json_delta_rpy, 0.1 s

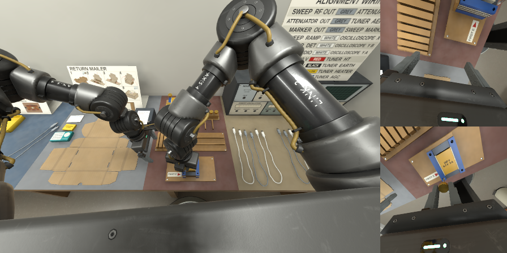R 299 8 145, 0 0 -100, -32 -95 0, 24. L 404 151 123, -2 -21 -98, -100 8 0, 110. Base. Head -4 54. Camera 123 -5 670, 58 -5 -81, -8 -100 0

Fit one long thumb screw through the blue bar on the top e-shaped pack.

{"right": {"position": {"x": -0.6, "y": 0.1, "z": -0.8}, "rotation": {"roll": -0.1, "pitch": 0.1, "yaw": 0.5}, "grip": 0.11}}
